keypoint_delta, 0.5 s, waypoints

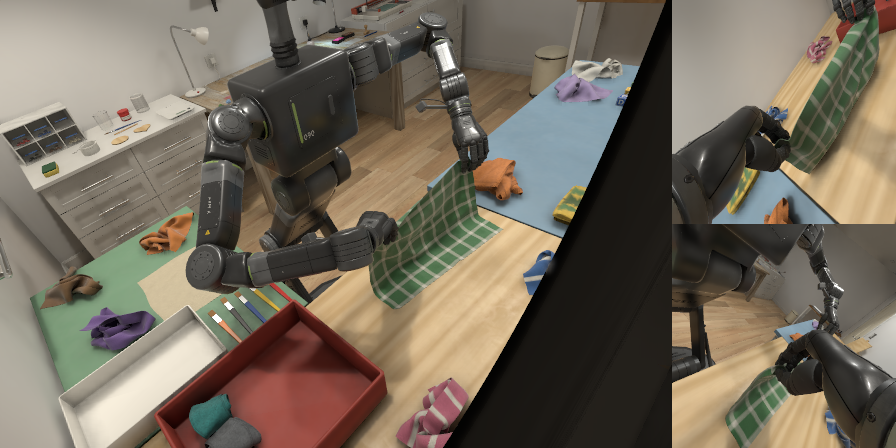R -15 637 674, 12 93 34, 30 -36 88, 0, tips 16 46 122, 23 58 125, 4 57 125, -13 51 122, -28 54 109. L 258 636 932, 2 98 -19, -13 19 97, 0, tips 14 -46 121, 22 -56 125, 4 -57 124, -13 -52 121, -28 -54 109. Base. Camera 1619, -11 64 76, 99 17 0

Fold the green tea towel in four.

R476528528496503493499500501t501516493i498485494m500494498r500500500l500500500 L476529523499500507498501507t503488495i499511496m500504498r500500500l500500500 B500500500
